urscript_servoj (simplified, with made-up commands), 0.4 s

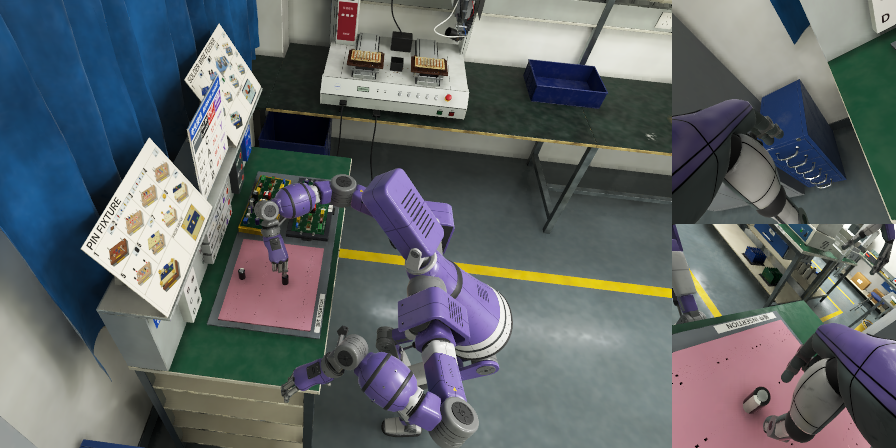R joints 127 30 -89 66 127 -86 -79, 563 -91 99, 0 0 -100, -42 91 0, 27, tips 15 18 124, 15 76 125, 6 43 74, -10 40 66. L joints 77 104 -22 129 -96 74 -131, 420 380 197, 0 0 -100, -97 -26 0, 96, tips 15 12 123, 21 -106 124, 4 -106 125, -13 -107 122. Torso joints 300. Base. Camera 373 950 1480, 1 -68 -73, -100 -7 6
right: servoj([2.2103, 0.5291, -1.5449, 1.1542, 2.2193, -1.4989, -1.3790])
right: rq_move(183)
right: set_thumb([0.015, 0.018, 0.124])
right: set_index([0.015, 0.076, 0.125])
right: set_middle([0.006, 0.043, 0.074])
right: set_ring([-0.010, 0.040, 0.066])
left: servoj([1.3474, 1.8182, -0.3883, 2.2456, -1.6731, 1.2991, -2.2815])
left: rq_move(0)
left: set_thumb([0.015, 0.012, 0.123])
left: set_index([0.021, -0.106, 0.124])
left: set_middle([0.004, -0.106, 0.125])
left: set_ring([-0.013, -0.107, 0.122])
set_torso([0.300])
set_base([0.000, 0.000, 0.0000])

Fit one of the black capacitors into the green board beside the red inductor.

right: servoj([2.1868, 0.4709, -1.5506, 1.1045, 2.2040, -1.4968, -1.4254])
right: set_index([0.014, 0.075, 0.125])
left: servoj([1.3487, 1.8188, -0.3887, 2.2444, -1.6706, 1.2984, -2.2830])
set_base([0.000, 0.000, -0.0001])
